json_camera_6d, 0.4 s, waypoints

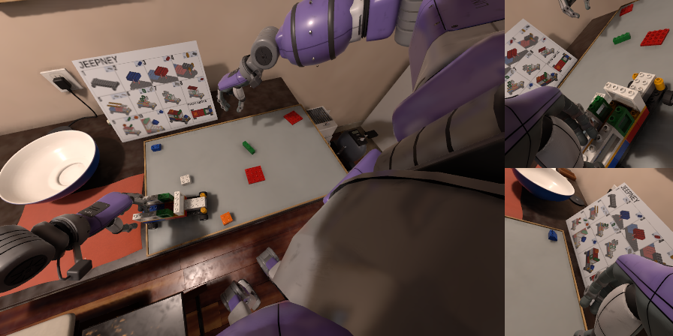R -68 -210 583, 0 49 87, -95 -28 15, 28, tips 15 25 124, 24 68 125, 6 68 125, -10 40 66. L -312 134 459, -2 47 88, -25 85 -46, 29, tips 16 -25 124, 24 -70 126, 6 -69 125, -10 -40 66. Base. Head -41 61. Camera 585, 0 -48 -87
{"right": {"position": [-0.068, -0.210, 0.583], "rotation": [-0.323, 0.826, -0.461, -0.946, -0.284, 0.154], "gripper": 0.028, "thumb": [0.015, 0.025, 0.124], "index": [0.024, 0.068, 0.125], "middle": [0.006, 0.068, 0.125], "ring": [-0.010, 0.040, 0.066]}, "left": {"position": [-0.312, 0.134, 0.459], "rotation": [0.967, 0.232, -0.102, -0.253, 0.850, -0.463], "gripper": 0.029, "thumb": [0.016, -0.025, 0.124], "index": [0.024, -0.070, 0.126], "middle": [0.006, -0.069, 0.125], "ring": [-0.010, -0.040, 0.066]}, "base": [0.000, 0.000, 0.000], "head": [-0.716, 1.065]}

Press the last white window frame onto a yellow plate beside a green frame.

{"right": {"position": [-0.068, -0.209, 0.583], "rotation": [-0.323, 0.826, -0.461, -0.946, -0.284, 0.155], "gripper": 0.029, "thumb": [0.015, 0.025, 0.124], "index": [0.024, 0.067, 0.125], "middle": [0.007, 0.069, 0.125], "ring": [-0.010, 0.040, 0.066]}, "left": {"position": [-0.318, 0.147, 0.456], "rotation": [0.858, 0.455, -0.238, -0.513, 0.752, -0.414], "gripper": 0.029, "thumb": [0.015, -0.024, 0.124], "index": [0.023, -0.068, 0.126], "middle": [0.006, -0.068, 0.126], "ring": [-0.010, -0.040, 0.066]}, "base": [0.000, 0.000, 0.000], "head": [-0.716, 1.064]}
